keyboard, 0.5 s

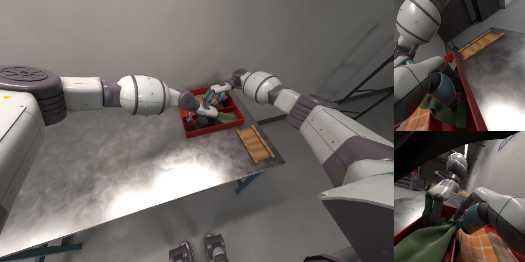R 74 589 590, -43 77 -47, -82 -55 -16, 0, tips 21 53 151, 33 68 154, 5 68 154. L 71 636 492, 7 100 1, -96 7 -28, 4, tips 22 -41 151, 24 -75 153, 9 -54 91. Base. Head -14 54. Camera 673, 0 81 58, 100 0 0

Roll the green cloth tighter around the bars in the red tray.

L> d3 x4 thumb 2 -16 -6 index 3 15 -6 middle 0 -1 -6
